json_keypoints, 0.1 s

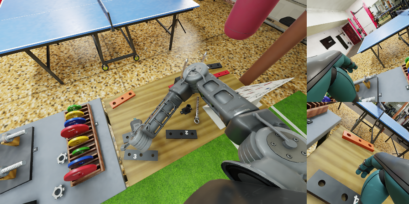R 412 -112 79, 0 0 -100, 89 -45 0, 78, tips 15 0 124, 24 93 126, 7 93 126, -10 40 66. L 499 341 366, 39 -1 -92, -92 0 -39, 96, tips 15 12 123, 21 -106 124, 4 -106 125, -13 -107 122. Base. Head -45 60. Camera 207 -47 758, 35 -35 -87, -71 -71 0
{"right": {"points": [412.1, -111.7, 198.8, 368.5, -89.7, 78.8, 455.9, -133.4, 78.9], "thumb": [14.6, 0.4, 124.1], "index": [23.8, 93.2, 125.6], "middle": [6.6, 93.2, 125.5], "ring": [-9.9, 40.1, 65.7]}, "left": {"points": [452.1, 341.7, 477.0, 445.3, 341.0, 343.9, 552.2, 340.8, 388.9], "thumb": [15.1, 12.0, 123.1], "index": [21.1, -105.7, 124.2], "middle": [4.0, -106.2, 125.3], "ring": [-12.5, -106.9, 121.5]}, "base": [0.0, 0.0, 0.000], "head": [-0.787, 1.048]}

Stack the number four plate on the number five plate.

{"right": {"points": [412.2, -111.1, 169.8, 375.9, -92.7, 49.8, 448.8, -129.3, 49.8], "thumb": [15.2, 9.3, 124.7], "index": [23.8, 89.7, 126.1], "middle": [6.6, 89.7, 125.5], "ring": [-9.9, 40.0, 64.7]}, "left": {"points": [452.4, 341.8, 477.2, 445.5, 341.1, 344.1, 552.4, 340.9, 389.1]}, "head": [-0.788, 1.048]}
